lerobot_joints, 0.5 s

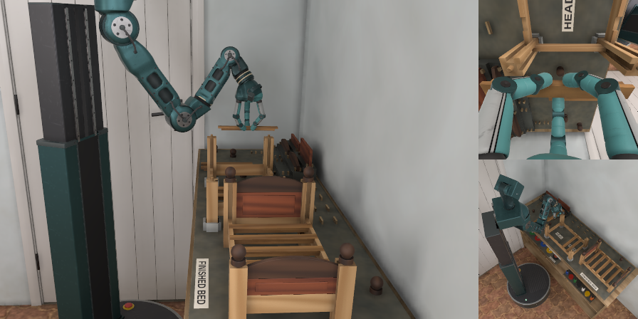R joints -42 27 118 -32 -113 -151, 421 238 228, 0 1 -100, -99 14 0, 24, tips 0 -18 150, 14 8 151, -24 14 153. Torso joints 770. Base. Camera 863 -1206 580, -30 91 -30, 95 32 2
{"j1.pos": -42.2, "j2.pos": 26.9, "j3.pos": 117.6, "j4.pos": -32.0, "j5.pos": -112.5, "j6.pos": -150.6, "grip.pos": 16, "thumb_x.pos": 0.0, "thumb_y.pos": -18.1, "thumb_z.pos": 150.3, "index_x.pos": 13.8, "index_y.pos": 8.0, "index_z.pos": 150.6, "middle_x.pos": -23.7, "middle_y.pos": 13.7, "middle_z.pos": 152.8, "t1.pos": 769.8, "forward.pos": 0.0, "left.pos": 0.0, "turn_left.pos": 0.0}

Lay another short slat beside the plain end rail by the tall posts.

{"j1.pos": -31.8, "j2.pos": 13.6, "j3.pos": 121.3, "j4.pos": -24.7, "j5.pos": -100.9, "j6.pos": -152.4, "grip.pos": 6, "thumb_x.pos": 0.0, "thumb_y.pos": -14.6, "thumb_z.pos": 148.6, "index_x.pos": 6.0, "index_y.pos": 3.0, "index_z.pos": 146.3, "middle_x.pos": -10.6, "middle_y.pos": 6.3, "middle_z.pos": 147.2, "t1.pos": 769.8, "forward.pos": -0.1, "left.pos": 0.0, "turn_left.pos": 0.0}
